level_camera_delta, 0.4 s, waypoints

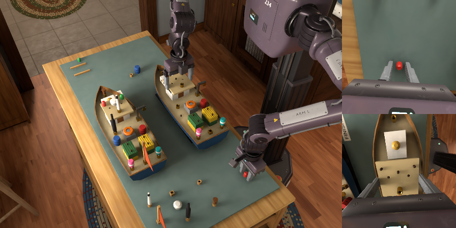R 20 980 1048, 0 100 0, 87 0 48, 99. L 267 1112 687, 0 100 0, -49 0 87, 31. Base. Camera 1135, -1 75 66, 100 1 0

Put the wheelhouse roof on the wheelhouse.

R500501500500499500510 L500500500500500499477 B500500500
